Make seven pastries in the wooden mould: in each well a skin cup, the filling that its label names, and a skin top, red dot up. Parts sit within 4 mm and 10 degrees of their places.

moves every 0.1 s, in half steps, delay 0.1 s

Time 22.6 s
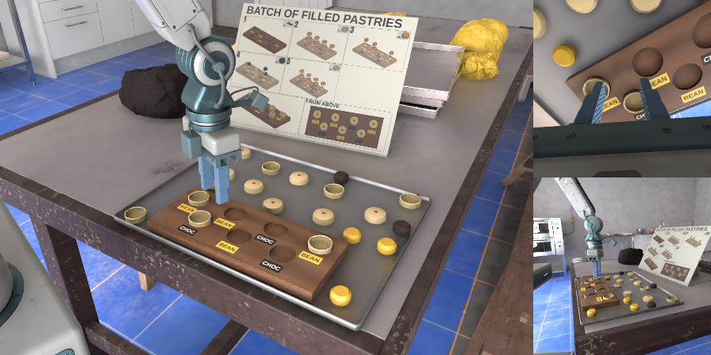C531 R480607413499600500556500417042e435477383

R555502591500480500500
R556504589500480500500
R555506591502480501500
R556510589503480499500
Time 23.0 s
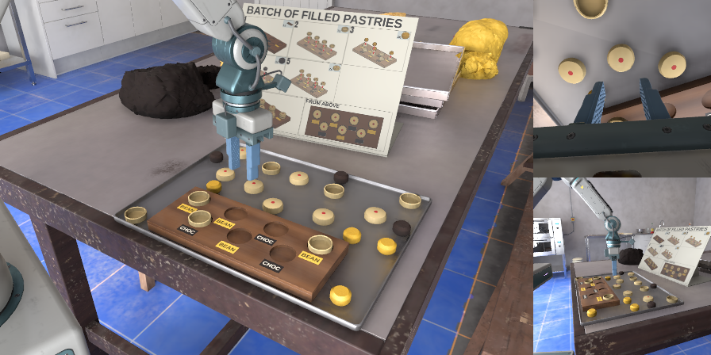C531 R491607431499600500567500426042e441486393

R553512586501482498500
R543514572501484498500
R534514556500486500500
R521510531
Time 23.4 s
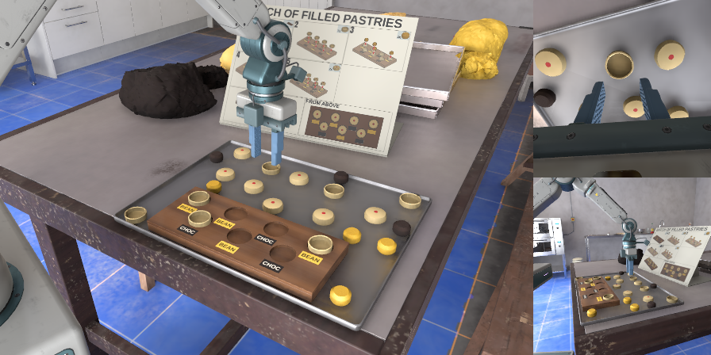C531 R501610447499600500576500435042e448497401

hold
R500498500503500499500
R498498499
hold
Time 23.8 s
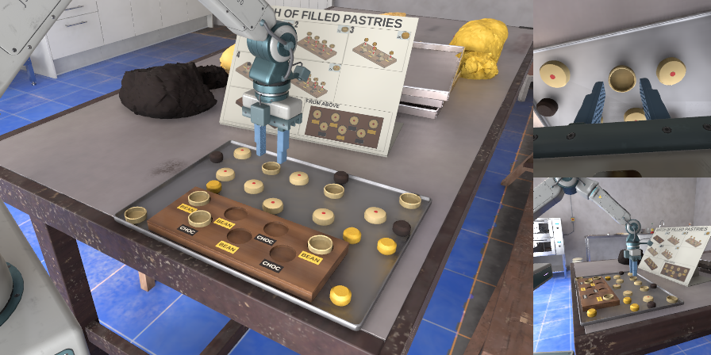C531 R503611449499600500577501437042e450500403

R500508500
R501520498
R501530498
R500528500
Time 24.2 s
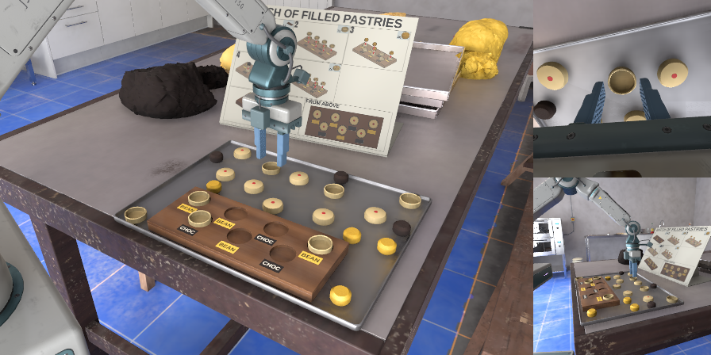C531 R503613449500600500577501437042e451501403

R498520499
R500510500
hold
hold
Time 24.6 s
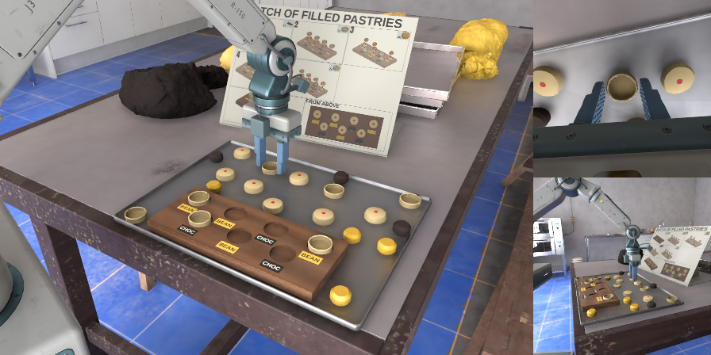C531 R503617449500600500577500437042e452503405

R500500500500500500497
R500500500500500500496
hold
R500498500500500500497
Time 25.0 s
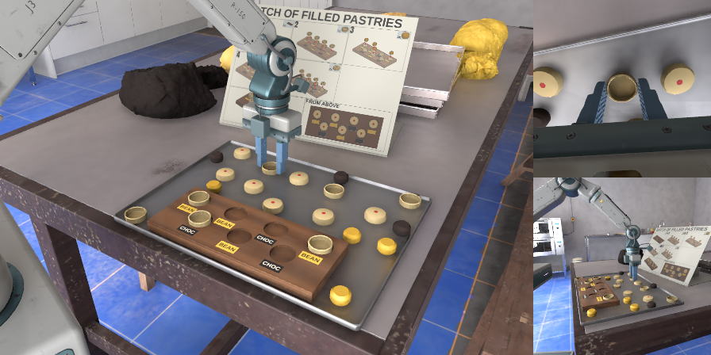C531 R503617449500600500577501437038e452503405

hold
hold
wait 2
R498486499
R498470495
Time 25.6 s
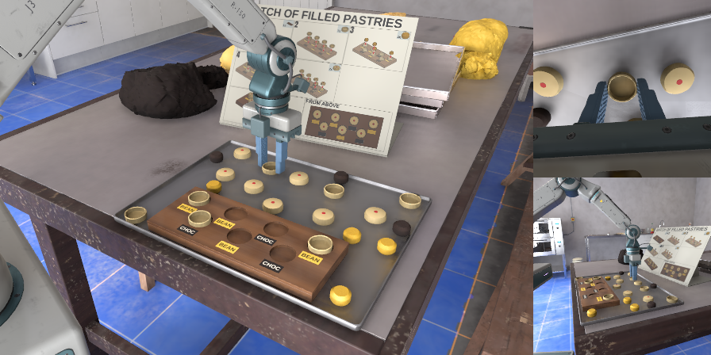C531 R503617450500600500577500437035e452503405

R491460471500498500500
R482462443
R474470417500498500500
R467478404500496500500
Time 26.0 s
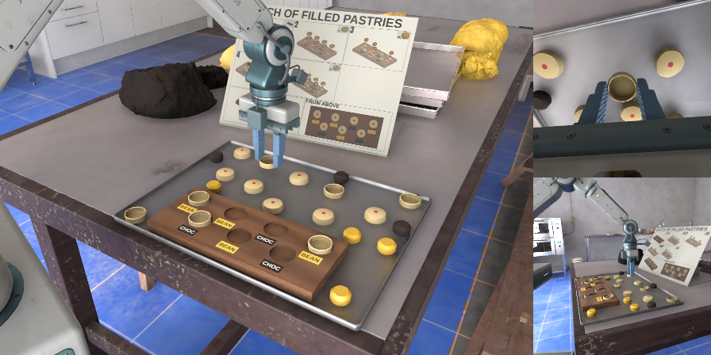C531 R501610444500600500578500437035e449496400

R465486399
R466490397e477452450
R466496397497496501500
R466502402
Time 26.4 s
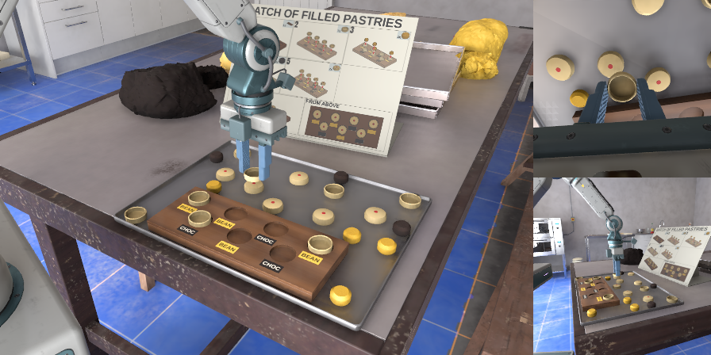C531 R494607424500600501579501439035e445485389

R472508416500496500500
R477510437500498500500
R487508464
hold
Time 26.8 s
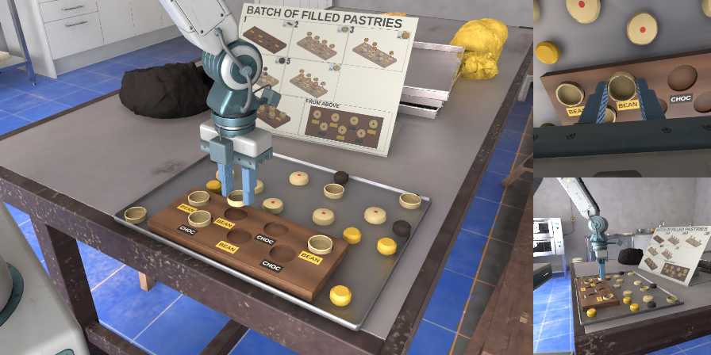C531 R488608407500600501580501441035e443479380

hold
hold
hold
R500512500
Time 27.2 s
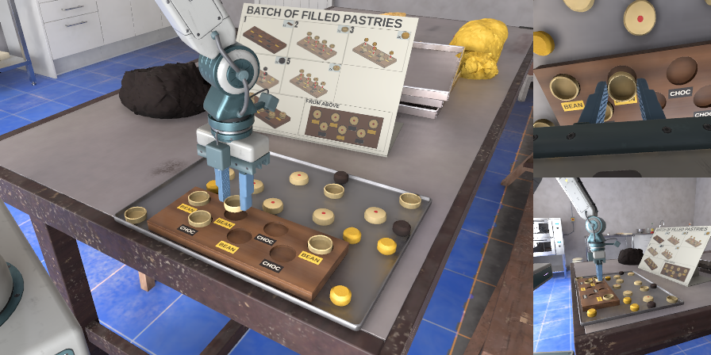C531 R487609406500600500581500441035e443479380

R500522500
R500524500
R500516500
R500510500
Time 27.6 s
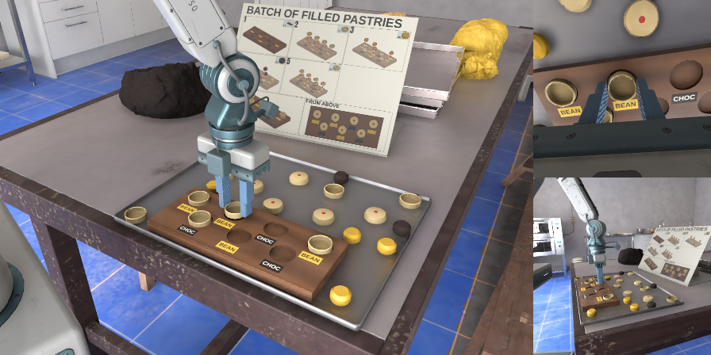C531 R487612406500600500581500441035e445480381

R500506500500500500507
hold
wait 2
R500496500
R500484500
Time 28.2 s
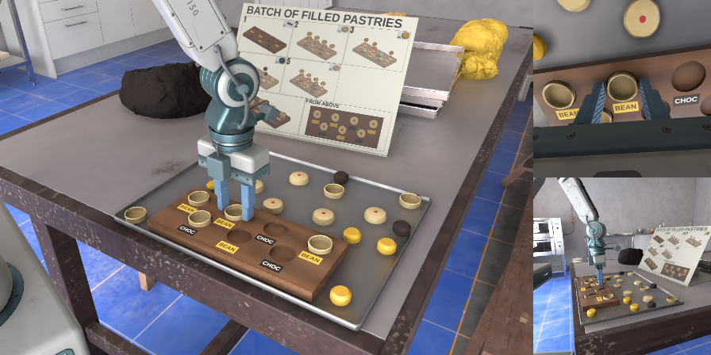C531 R487613406500600500580500441042e445481382

R496470501
R470470500500498500500
R440480503
R413490506500498500500
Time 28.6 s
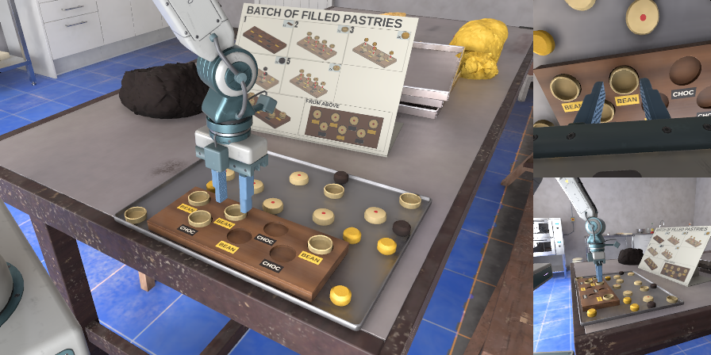C531 R485609406500600500581500441042e442478380

R403496507500496500500
R399500505
R399504505500496500500
R400506508
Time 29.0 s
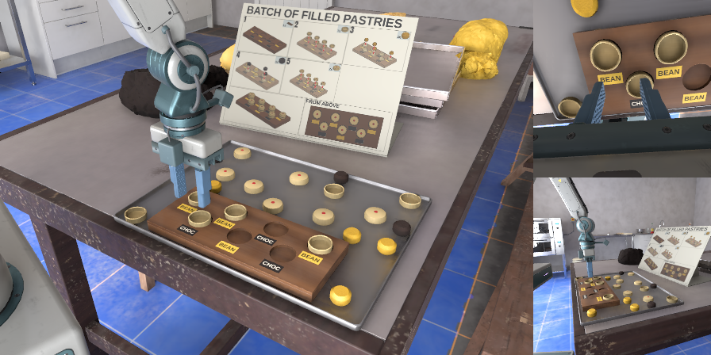C531 R466608408500600500582500443042e432474378

R403510507500496500500
R418514506
R438514502499498502500
R468510502
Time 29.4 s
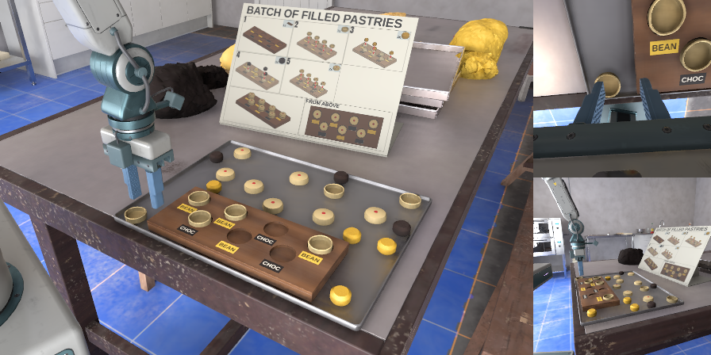C531 R447610409500600500583500445042e423472379

R487504500
hold
hold
hold
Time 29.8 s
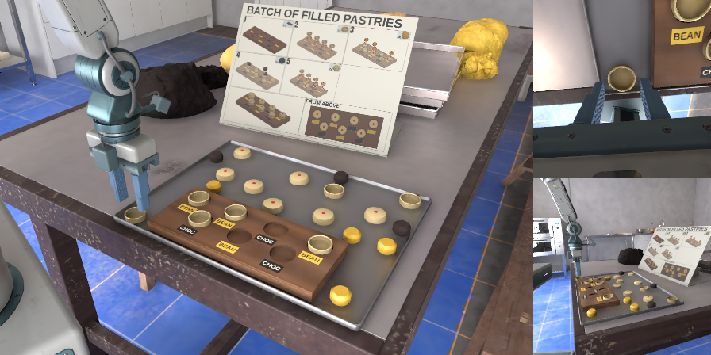C531 R443611409500600500583500445042e422473380

R501512503
R499524502
R499528502
R500522500
hold
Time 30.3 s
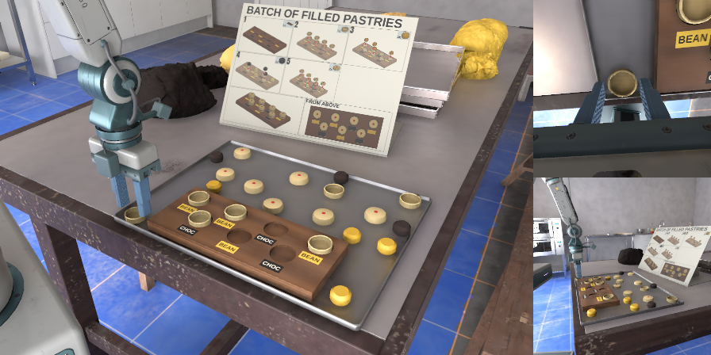C531 R443615410500600500583500445042e424475383

R503506499
R503502497
R506502494
R508500496
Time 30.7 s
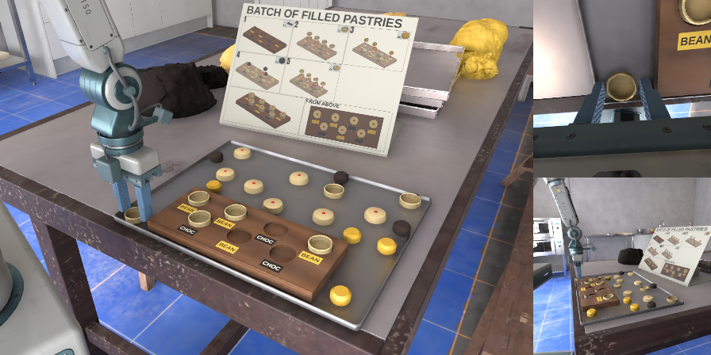C531 R443616410500600500583500445042e425476385

hold
hold
R500502500
R501504498
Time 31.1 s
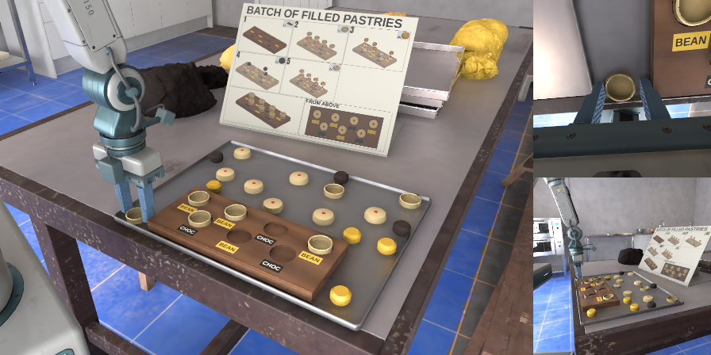C531 R444616409500600500583500445042e426476385

hold
R500502500
hold
R500500500500500500497
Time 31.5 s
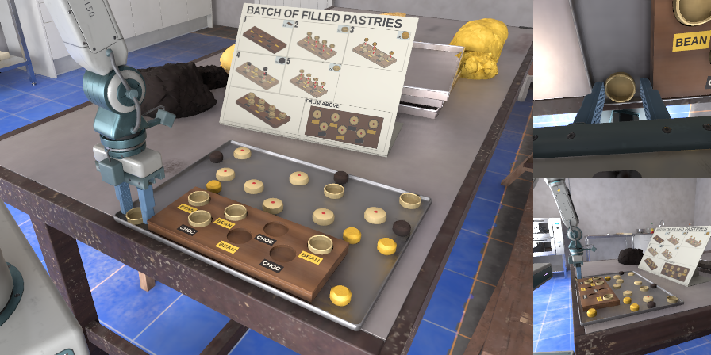C531 R444617409500600500583500445042e426476385

R500500500500500500496
hold
R500500500500500500497
hold
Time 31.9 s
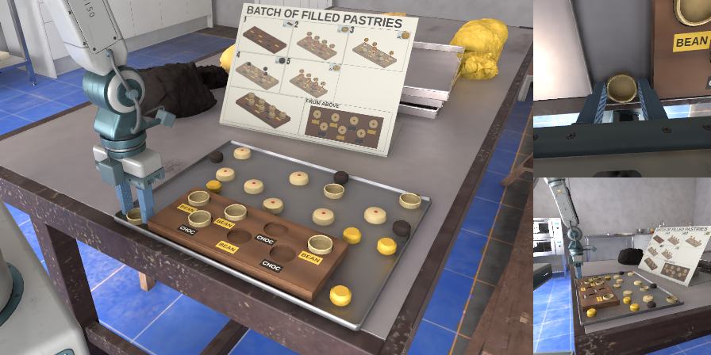C531 R444617409500600500583500445038e426476385

hold
hold
hold
R500470500
R505444498
